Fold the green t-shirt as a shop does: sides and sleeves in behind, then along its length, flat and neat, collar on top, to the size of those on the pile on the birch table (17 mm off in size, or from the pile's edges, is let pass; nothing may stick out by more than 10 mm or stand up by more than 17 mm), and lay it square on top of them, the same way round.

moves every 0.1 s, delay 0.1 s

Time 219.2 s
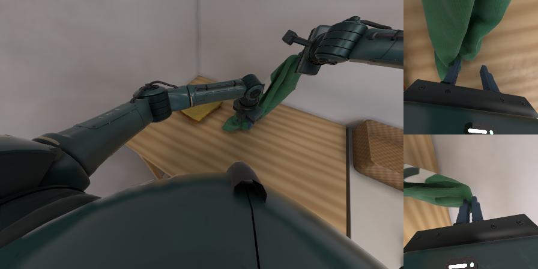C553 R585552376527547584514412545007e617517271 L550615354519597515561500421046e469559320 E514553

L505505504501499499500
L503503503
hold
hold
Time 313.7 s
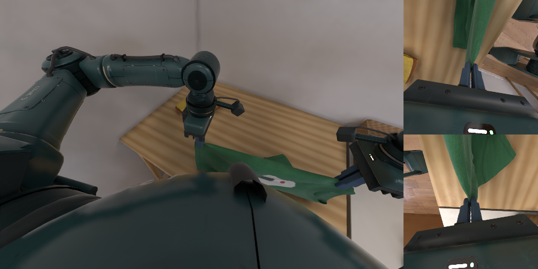C553 R589589279498600494531506595004e636532222 L499587308497600493469493405005e427541324 E514553

R502506506497500500500e500495510 L502506506498500501500
R502506507498500500500 L502507507498500501500
R503507508498500501500 L503508507498500500500
R503508508497500501500 L503508508498500500500
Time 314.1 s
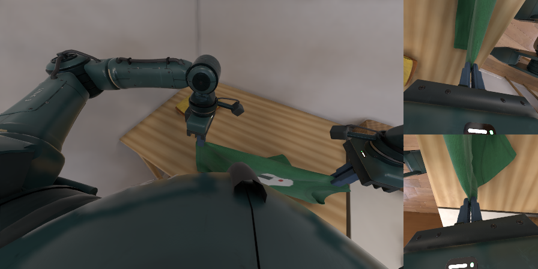C553 R590592282497600491531510595004e636531225 L500590311497599490469490405005e428543324 E514553

R503508509497500501500 L503509509497500501500
R504509510497500501500 L504510510497501501500
R504510510497499502500 L504510511497500501500
R504511510496500502500 L504511511497500501500
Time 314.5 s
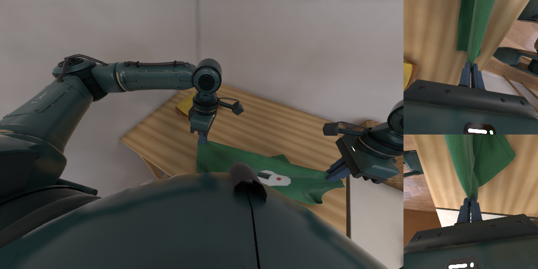C553 R592596286495599486530515594004e636531231 L502594315495599486469485406005e429545324 E514553

R504512512496500501500 L504512511497500501500
R504512513496500501500 L504513512496500501500
R505512513496500501500 L504513513496500501500
R505513513496500501500 L505513513496500501500
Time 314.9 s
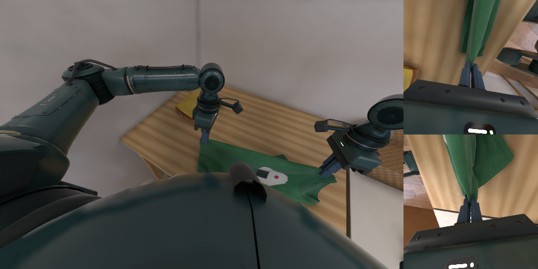C553 R594601291493598479530522593004e635531238 L503600320494598480469479407005e431548324 E514553

R504514513496500502500 L505514513496500502500
R505514514496500502500 L505515514496500502500
R505515515496500501500 L505515514496500501500
R505515515496500501500e493501521 L504516513496500501500
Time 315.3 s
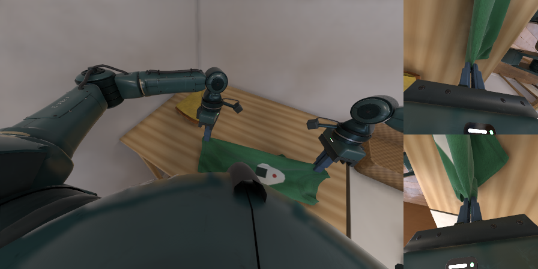C553 R596607297491596473529528591004e633533246 L506606326491596473470472409005e436551325 E514553

R505515514496500502500 L504516514496500501500
R505515514496500502500 L505515514496500502500
R505515513495500501500 L505514513497500502500
R505514514496500501500 L504514512497500501500e515502500
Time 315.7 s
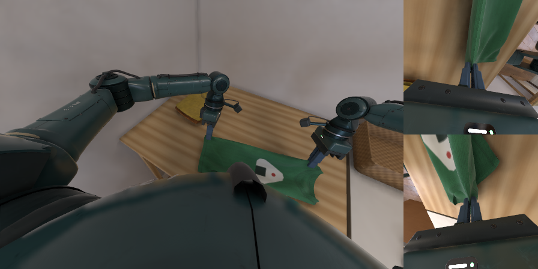C553 R597614304489594467529535589004e629535255 L508612332489594467471465411005e442554325 E514553

R504513513496500501500 L504513513497500501500
R504511512496500501500 L504511512497500501500
R504510511497500501500 L503510511497500501500
R504509510497500501500 L503509510497500501500
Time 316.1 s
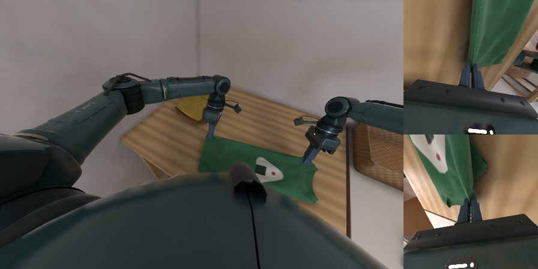C553 R599619309487591461528541587004e625538263 L509618337488592462471460413005e449556324 E514553

R503507510497500501500 L504508509497500501500
R503506509498500501500 L503507508498500501500
R503505508498500501500 L502505507498500501500
R502504507 L502504507
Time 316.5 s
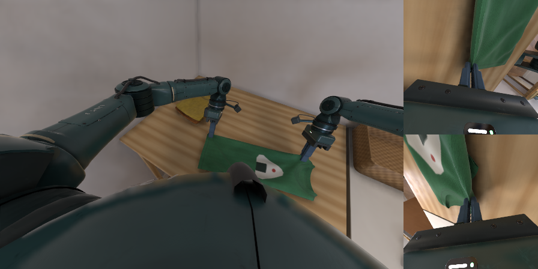C553 R601622313486589457527545585004e621542269 L510621341486590458472456415005e456557323 E514553

R502503506499500500500 L502503506499500501500
R502503504498500500500 L501503505499500501500
R501502503
hold
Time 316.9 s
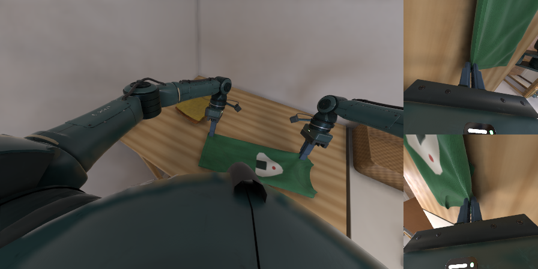C553 R601624316485588455527547584004e618544272 L511622344486588456472453416005e461558322 E514553

hold
hold
hold
R501500501499500501500 L501500501499500500500
R501500502498500501500
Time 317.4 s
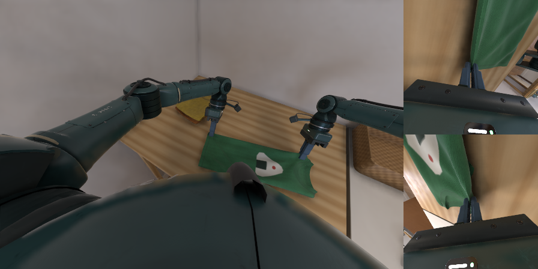C553 R601624316485588455527547584004e618544272 L511622344485589456472453416005e461558322 E514553

R501500502497500501500 L500501500498500501500
R501500503497500501500 L499501500498500501500
R502500503497500501500 L500501501498500501500
R502500502497500501510 L500501501498500500509
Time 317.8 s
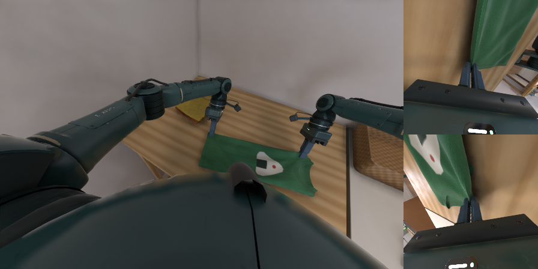C553 R602624317484586451526551582004e616545275 L511623344485587453473451417005e464558322 E514553

hold
hold
hold
hold
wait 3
